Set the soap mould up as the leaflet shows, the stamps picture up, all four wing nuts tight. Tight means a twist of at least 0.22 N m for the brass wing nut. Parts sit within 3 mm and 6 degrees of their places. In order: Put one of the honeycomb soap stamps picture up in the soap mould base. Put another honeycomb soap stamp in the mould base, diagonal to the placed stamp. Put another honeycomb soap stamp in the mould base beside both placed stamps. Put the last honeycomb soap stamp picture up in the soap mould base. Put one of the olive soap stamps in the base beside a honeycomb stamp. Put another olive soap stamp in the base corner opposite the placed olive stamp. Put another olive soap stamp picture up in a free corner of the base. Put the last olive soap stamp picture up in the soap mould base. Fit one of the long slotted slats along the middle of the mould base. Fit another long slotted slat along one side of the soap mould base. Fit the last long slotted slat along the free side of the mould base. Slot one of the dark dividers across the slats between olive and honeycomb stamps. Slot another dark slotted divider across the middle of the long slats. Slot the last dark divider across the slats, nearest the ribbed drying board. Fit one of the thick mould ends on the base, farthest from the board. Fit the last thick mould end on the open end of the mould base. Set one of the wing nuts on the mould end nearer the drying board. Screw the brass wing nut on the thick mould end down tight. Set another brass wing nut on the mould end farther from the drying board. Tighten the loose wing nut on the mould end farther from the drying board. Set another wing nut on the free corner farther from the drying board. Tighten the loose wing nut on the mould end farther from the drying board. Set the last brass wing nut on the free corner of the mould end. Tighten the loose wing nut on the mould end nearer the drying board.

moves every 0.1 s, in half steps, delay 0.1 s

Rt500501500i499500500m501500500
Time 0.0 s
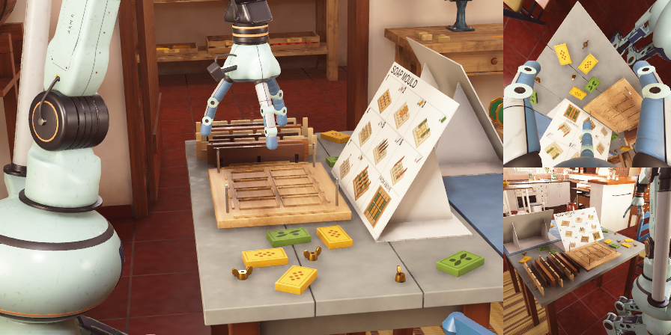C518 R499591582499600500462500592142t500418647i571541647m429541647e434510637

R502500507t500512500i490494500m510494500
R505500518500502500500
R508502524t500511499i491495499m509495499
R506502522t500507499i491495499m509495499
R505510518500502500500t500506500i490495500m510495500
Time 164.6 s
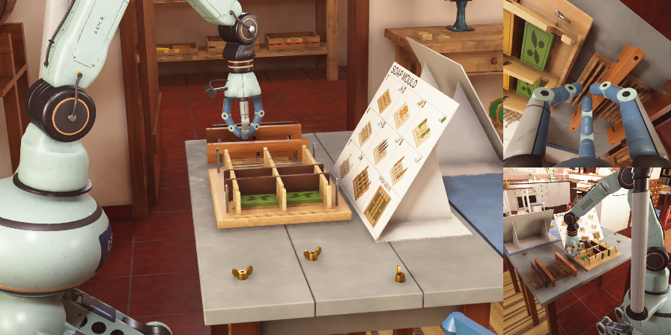C518 R491632726502600497490503599016t500483646i513508645m487508645e436517682

R484504633504502501500
R484504631504502504500
R483506622
R487506606504502501500
R490506589
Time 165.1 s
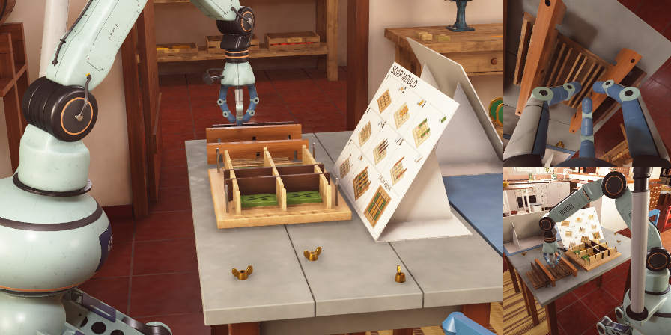C518 R487632761500600498492502600022t500481647i516509646m484510646e442526700

R492508570
R494512550
R497514530
R499512513
hold
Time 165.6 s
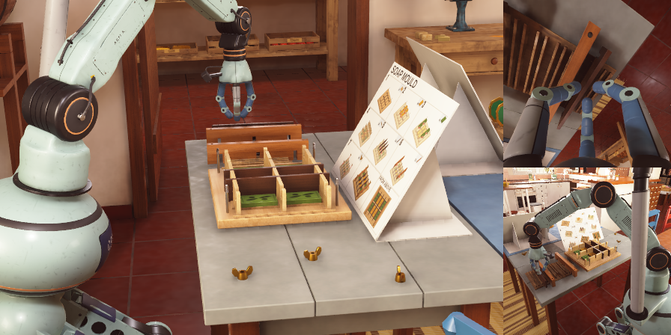C518 R485635778500600499492501600022t500481647i516509646m484510646e443534711

hold
hold
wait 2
R501504501
R501510501
R501516501
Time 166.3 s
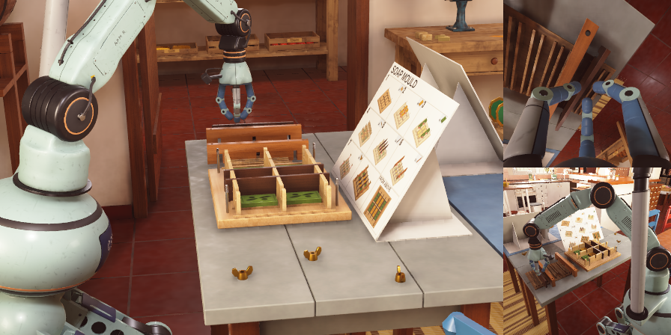C518 R485636778500600500492500600022t500481647i516509646m484510646e443535712

R500518500
R500520500
R500518500t500501500
R500514500t500505498i494497498m506496498
R500512500t500504500i497498500m503498500
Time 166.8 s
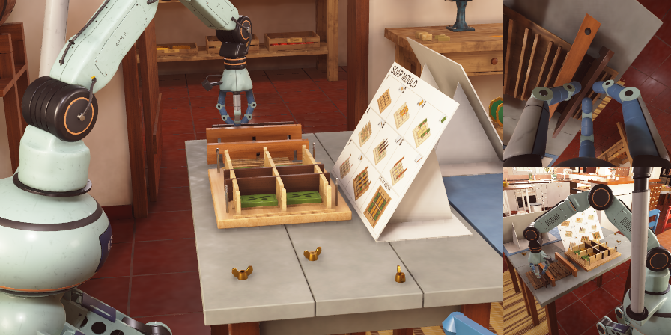C518 R485641779500600500492500600022t500481647i516509646m484510646e444537713

R500508500t500503498i496498498m504497498
R500504500t500508497i490494495m510494495
Rt500515492i482490488m518490488
Rt500518490i480488486m520488486
R500500500i486489490m513489490
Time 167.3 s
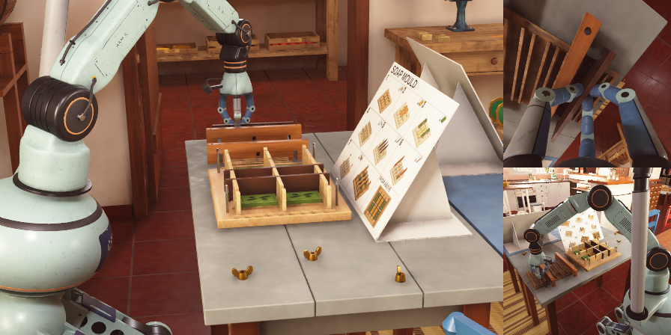C518 R485642778500600500492500600005t500486645i507506643m493506642e445537714

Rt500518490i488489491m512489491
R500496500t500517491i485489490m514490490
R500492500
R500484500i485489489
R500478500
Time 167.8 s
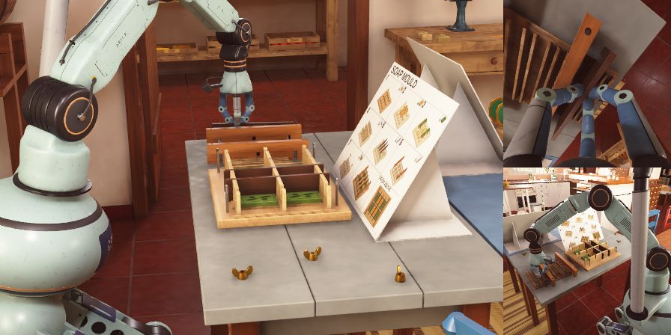C518 R485641778500600500492500600003t500487645i505506642m494506642e445537713

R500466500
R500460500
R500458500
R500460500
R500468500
